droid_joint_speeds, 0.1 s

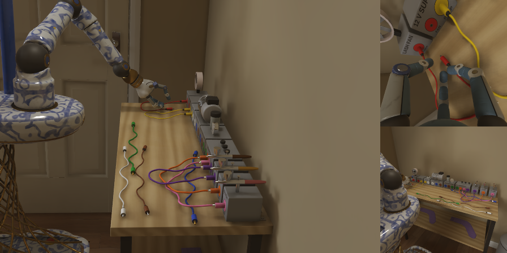R joints -77 57 -40 111 15 -17 -143, 557 363 35, 74 16 -65, -63 -14 -76, 24, tips 0 -32 147, 8 12 142, -12 7 147. Torso joints 532. Base. Camera 420 -1585 660, 13 93 -35, 99 -11 6

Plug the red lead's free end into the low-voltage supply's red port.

[0.00, 0.00, 0.00, 0.00, 0.00, 0.00, 0.00, 0.73, 0.000, 0.000, 0.000, 0.077, 0.010, 0.021, -0.054, 0.030, 0.000, 0.000, 0.000, 0.000, 0.00]
